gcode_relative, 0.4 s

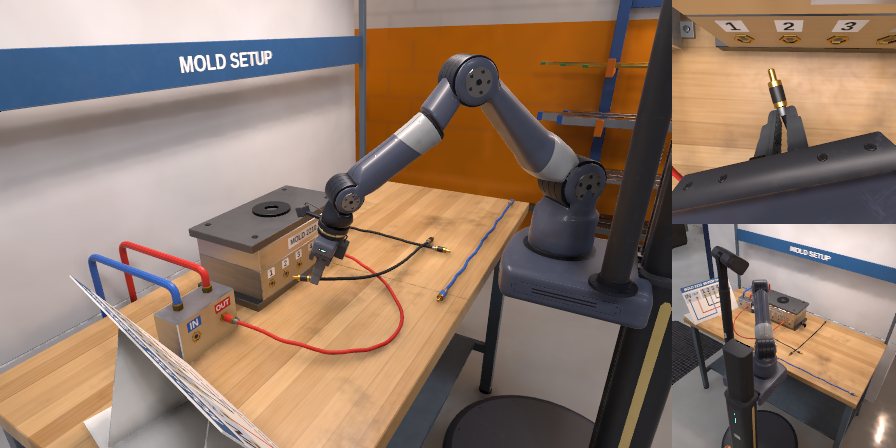R 527 385 68, 32 8 -95, 30 -95 2, 10. Base. Camera -2 1139 588, 49 -78 -39, -85 -52 -3

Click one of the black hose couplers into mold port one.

G91 G1 X14.6 Y51.2 Z-3.3 A0.7 B-0.5 C-12.6 S0.4
